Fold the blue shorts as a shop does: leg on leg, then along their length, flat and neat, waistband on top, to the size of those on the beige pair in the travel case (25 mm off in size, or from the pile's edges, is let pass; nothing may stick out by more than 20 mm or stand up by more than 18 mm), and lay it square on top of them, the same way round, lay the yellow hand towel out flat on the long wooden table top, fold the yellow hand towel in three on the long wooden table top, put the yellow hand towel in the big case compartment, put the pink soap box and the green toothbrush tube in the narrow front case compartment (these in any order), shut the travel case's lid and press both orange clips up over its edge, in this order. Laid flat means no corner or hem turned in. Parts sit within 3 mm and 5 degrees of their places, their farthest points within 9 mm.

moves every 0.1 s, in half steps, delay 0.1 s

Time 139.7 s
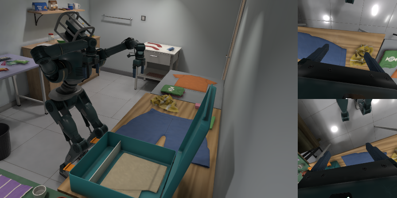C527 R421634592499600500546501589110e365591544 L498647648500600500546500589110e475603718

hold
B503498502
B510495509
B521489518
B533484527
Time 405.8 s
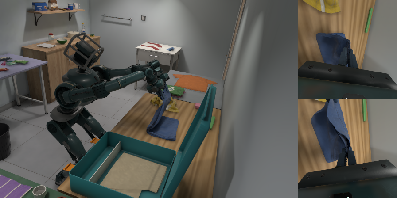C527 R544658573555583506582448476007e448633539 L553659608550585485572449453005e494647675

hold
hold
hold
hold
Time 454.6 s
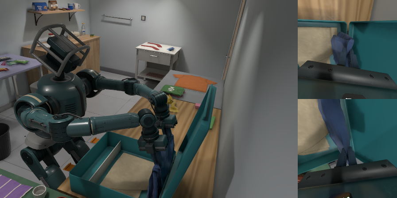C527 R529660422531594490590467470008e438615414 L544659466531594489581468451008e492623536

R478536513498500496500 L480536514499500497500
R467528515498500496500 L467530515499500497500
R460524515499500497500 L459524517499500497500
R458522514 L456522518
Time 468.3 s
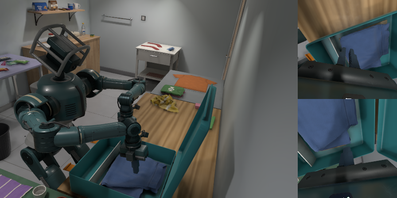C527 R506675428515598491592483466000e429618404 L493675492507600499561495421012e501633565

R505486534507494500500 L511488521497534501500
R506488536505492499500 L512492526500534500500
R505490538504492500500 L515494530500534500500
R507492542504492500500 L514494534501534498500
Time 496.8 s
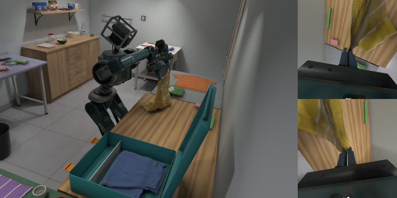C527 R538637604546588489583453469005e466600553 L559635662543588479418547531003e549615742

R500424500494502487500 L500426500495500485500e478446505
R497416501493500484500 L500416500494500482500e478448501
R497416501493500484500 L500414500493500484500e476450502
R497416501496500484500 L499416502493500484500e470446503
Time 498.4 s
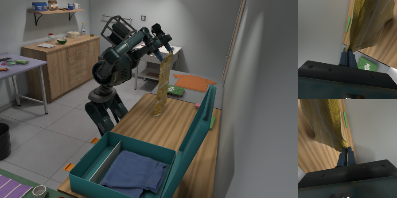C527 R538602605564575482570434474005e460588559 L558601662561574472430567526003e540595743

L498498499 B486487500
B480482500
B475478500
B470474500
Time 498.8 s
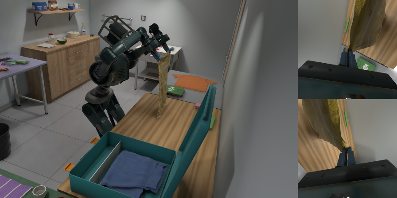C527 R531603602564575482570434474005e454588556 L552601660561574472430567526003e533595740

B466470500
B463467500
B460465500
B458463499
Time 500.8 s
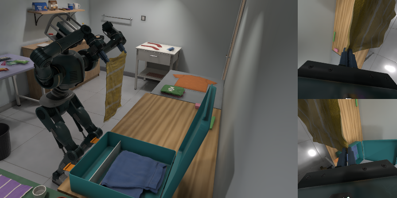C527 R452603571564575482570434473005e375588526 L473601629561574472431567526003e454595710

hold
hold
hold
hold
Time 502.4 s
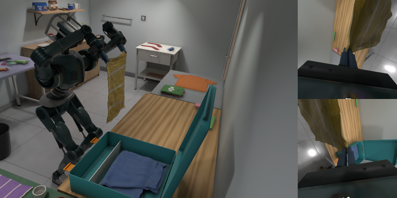C527 R452603572564575482570434473005e375588526 L473601629561574472430567526003e454595710

hold
hold
hold
hold
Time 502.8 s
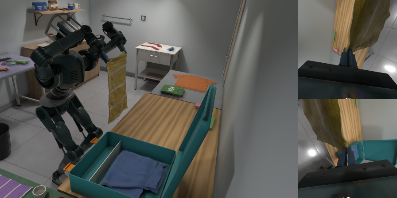C527 R452603572564575482570434473005e375588526 L473601629561574472430567526003e454595710

hold
hold
hold
hold
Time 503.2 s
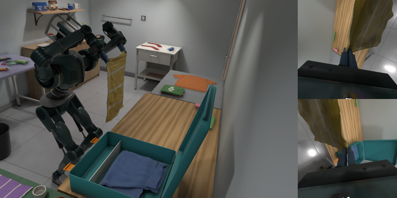C527 R452603572564575482570434473005e375588526 L473601629561574472430567526003e454595710

hold
hold
hold
hold
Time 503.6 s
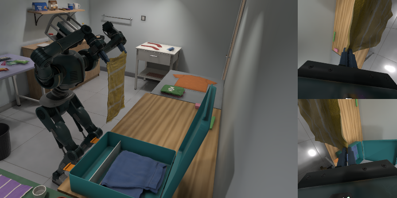C527 R452603572564575482570434473005e375588526 L473601629561574472430567526003e454595710

hold
hold
hold
hold
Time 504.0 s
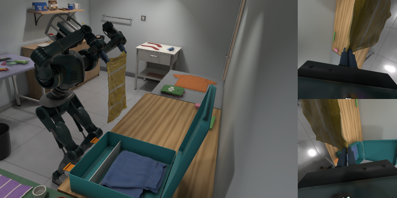C527 R452603572564575482570434473005e375588526 L473601629561574472430567526003e454595710

hold
hold
hold
hold
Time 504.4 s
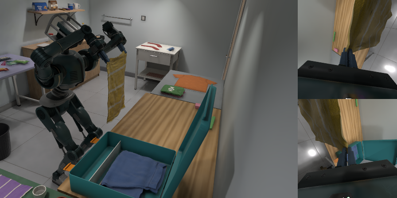C527 R452603572564575482570434473005e375588526 L473601629561574472430567526003e454595710

hold
hold
hold
hold
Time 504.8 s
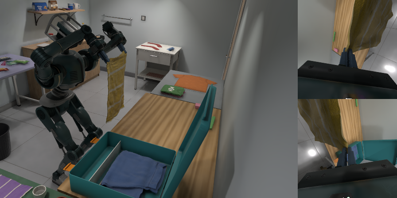C527 R452603572564575482570434473005e375588526 L473601629561574472430567526003e454595710

hold
hold
hold
R500516500501500503500 L500518500501500503500
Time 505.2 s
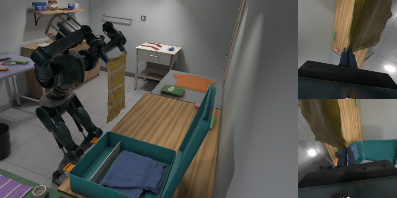C527 R452603572564575482570434473005e375588526 L473601629561574472430567526003e454595710

R500536500501500505500 L499538502501500505500
R500562500504500509500 L500564500504500509500
R497576501504500512500 L498578499506500513500
R497584501505500515500 L498586499505500515500
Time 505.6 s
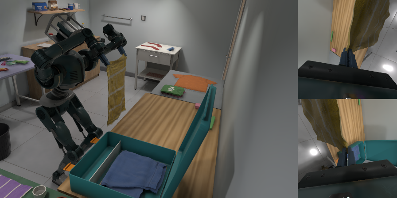C527 R452609572561577483572436473005e376591524 L473608629558577473428564527003e456598711

R499584502505500515500 L500588500505500515500
R503586499505500515500e512526488 L504588500505500515500
R507586497505500515500e513526489 L508586498505500515500
R512586496505500515500e518528490 L512586496505500515500
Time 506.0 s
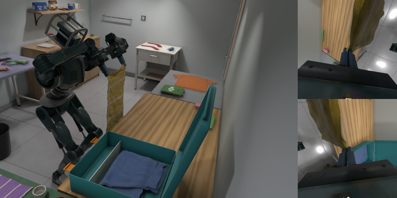C527 R452627572553584485578445471005e379596521 L473626629550583476422555529003e460606712

R518586494505498515500e521530492 L515584495505500515500
R521584492506500513500 L519584493505500515500
R521582492506500513500 L521582492505500515500
R524580491505500515500 L524580491505500515500
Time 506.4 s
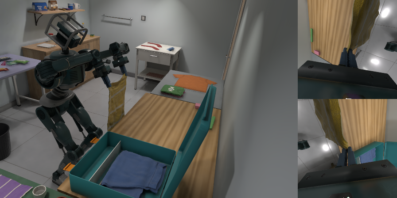C527 R455645571544589489584455469005e383603519 L477644628541589479417546531003e463614712

R530578490505500515500 L528576489506500513500e511530490
R536576487504500512500 L533576488506500513500e511530486
R537572485504500512500 L536572487506500513500e511530481
R531558488505500510500 L531560488503500511500
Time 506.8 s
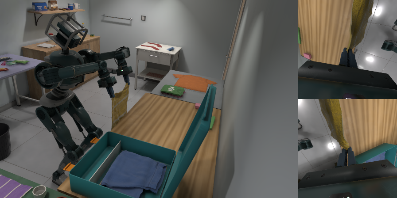C527 R461662568535593492588465467005e389610519 L482661626532593483412536533003e465622709

R524542491503500507500 L524542491502500508500
R512520496501500503500 L512520496
hold
R500500500
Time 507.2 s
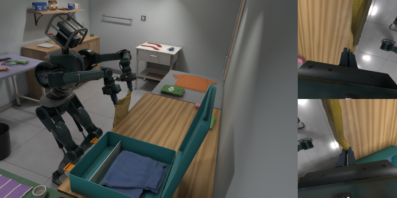C527 R466671566529595495590471466005e393615520 L488670624525596485410529533003e467626706

hold
hold
L500500500
hold
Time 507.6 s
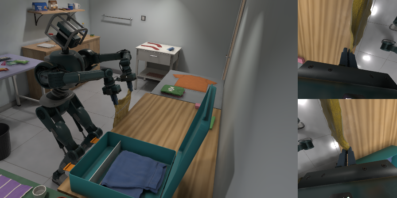C527 R466671566529595495589471466005e393615520 L487670624526595485410529533003e467626707

R500498500
B504500500
B512500500
B524500500
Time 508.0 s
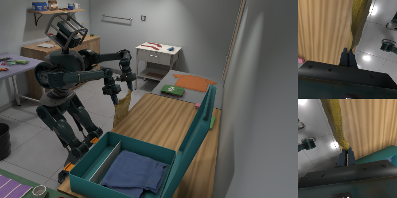C527 R466671566530595494589470466005e394615520 L488670624526595485410530533003e467626706

B537500500
B548500500
B556500499
B562500499
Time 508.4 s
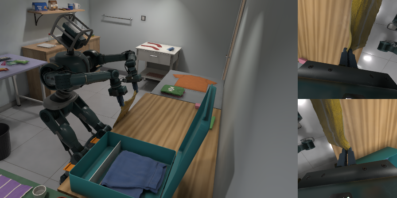C527 R476671563530595494589470467005e407615515 L498670620526595485411530533003e480626702

B566500500
B568500500
B567500500
B563500499
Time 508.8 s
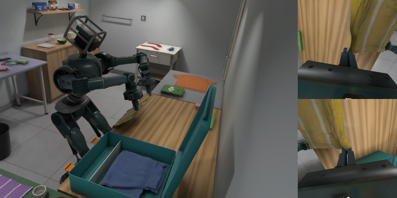C527 R504671552529595494589470466005e432615506 L526670609526595485410529533003e505626692

B556500499
B548500500
B538501500
B527501500
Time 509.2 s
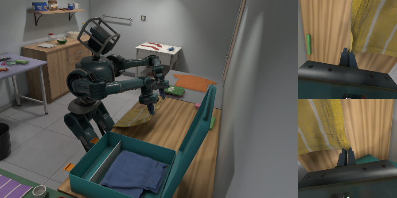C527 R525671544529595494589471466005e454615497 L547670601526595485410529534003e528626683

B514500500
R497498501500500500500
hold
hold
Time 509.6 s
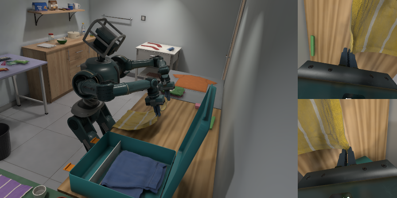C527 R534671540529596495589471466005e461615495 L556670598526595485410529534003e535626681

hold
hold
hold
hold
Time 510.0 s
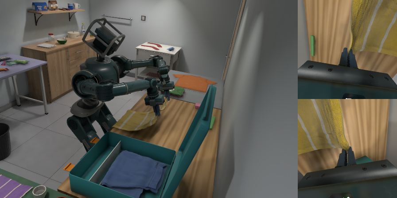C527 R534671541529596495589471466005e461615495 L555670598526595485411529534003e535626681

hold
hold
hold
hold
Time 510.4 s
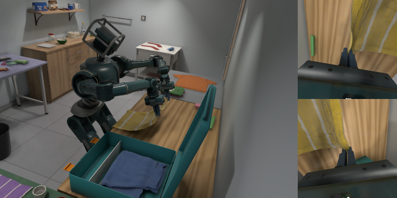C527 R534671541529596495589471466005e461615495 L556670598526595485411529534003e535626681

hold
hold
hold
hold
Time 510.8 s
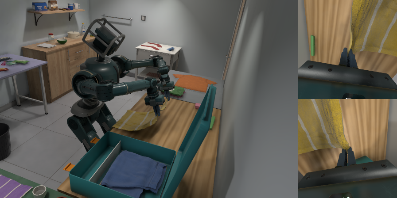C527 R534671541529595495589471466005e461615495 L556670598526595485411529534003e535626681

hold
hold
hold
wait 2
R512510496 L512510496
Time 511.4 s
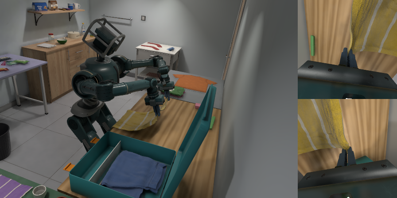C527 R534671541529595495589471466005e461615495 L556670598526595485411529534003e535626681

R524520491501500503500 L526520492502500501500
R542534486500500504500 L541534487502500504500
R551542482500500504500 L550542484504500505500
R555548480501500505500 L554550484504500505500
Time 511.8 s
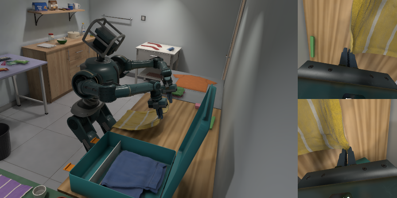C527 R540676539527596495590473466005e464617496 L562675596524596486410527534003e536628678

R555550480501500505500 L554550481502500504500
R552552480 L553552483502498504500
R551552482499500502500 L553552483
R552554480 L552554480
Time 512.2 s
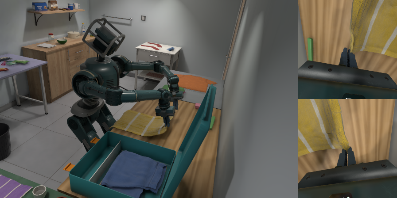C527 R551687534524597495591476466005e472623501 L573686592521597489409523534003e537633671

R551556482502500501500 L552556480500500500500
R548558483502500501500 L548556483
R547556484 L545554483500500500500
R544552485 L543552484
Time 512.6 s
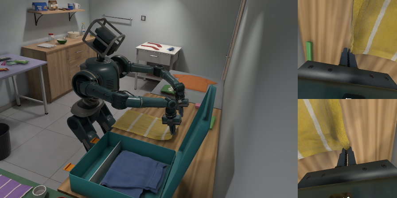C527 R561699530522597496591478466005e479631507 L583698588520597489409523534003e537639662

R540548485 L542550486
R534544486 L536546487499500497500
R532540489498502496500 L532542489
R527534491 L527534491499500497500
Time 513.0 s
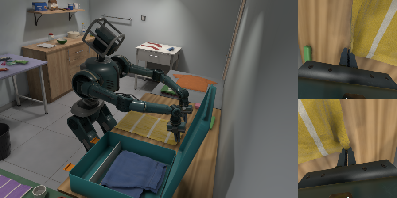C527 R570708527523597496591477466005e484639514 L591708585521597488409523534003e536645653

R521530492498500496500 L521528492499500497500
R513520494 L513518494
R508512498499500497500 L507512497499500497500
R504504498
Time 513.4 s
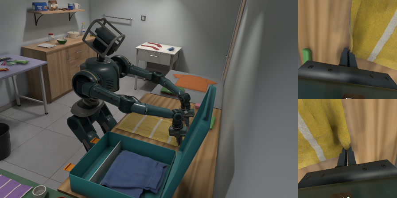C527 R573714526525597495591475466005e487643519 L595713584522597488409525534003e535648647

hold
L502500501
hold
hold
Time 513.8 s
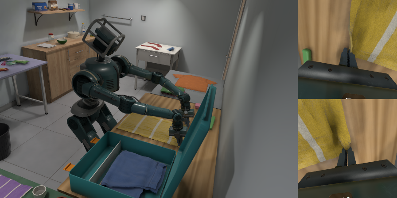C527 R574714526525597494590474466005e487644520 L595713584523597488409526534003e535649647

hold
R503498499498500499505 L503500499501500498510
R505496499498500499514 L505498499499500497516
R508496498498500499500 L507496497499500497500
R509498496498500496513 L509496496499500497511
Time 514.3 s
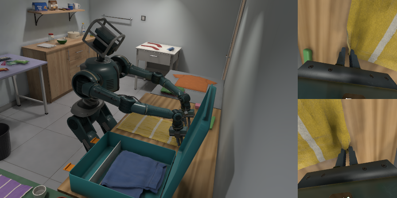C527 R574714526526596494590473466016e488644520 L596713584524596488410527534018e535648647

R511500497 L510498495502500497500
R512500496497500498506 L510500495502500497506
R514498497498500496500 L512500496500500496500
R513500494498502496503 L514500497499500495503
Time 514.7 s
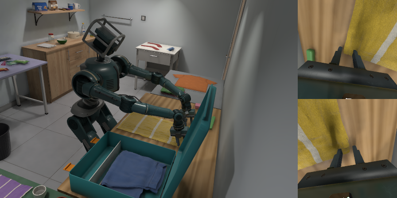C527 R576714525528596492590471467034e489644522 L598713583526596488410528534033e534648645

R515500495499500495500 L516500493499500495500
R516500496499500495500 L517502492499500495500
R517500492499500495500 L519502493497500493500
R519502493497500493500 L520502494497500493500
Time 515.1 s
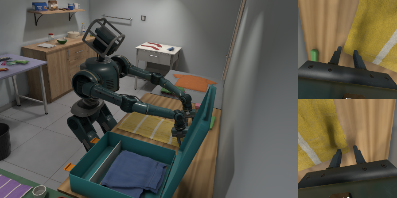C527 R579713524531595491589468467037e489645524 L601713582529595488411532534036e533649642

R519502493497500493500 L520502494497500493500
R519502493497500493500 L519502493497500493500
R521502492 L520502494
R520502494498500496500 L521504492499500495500
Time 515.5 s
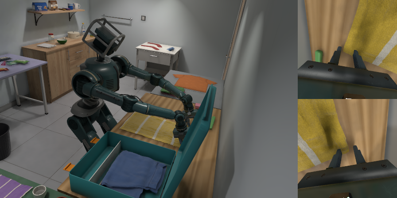C527 R583713522535593489587463467037e491646527 L605712580534593486413537533036e532649639

R512502496
R505502496499500497500 L505504499
hold
hold
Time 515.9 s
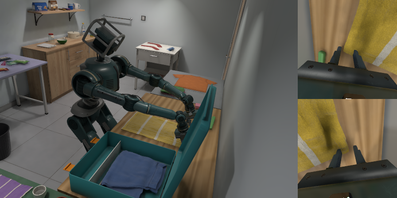C527 R586713521537592488586461468037e492647532 L607712579536592485414539533036e531649635

hold
R499494502 L499496502
R496484502501500503500 L496484502501500503500
R492470502501500505500 L492470505501500505500
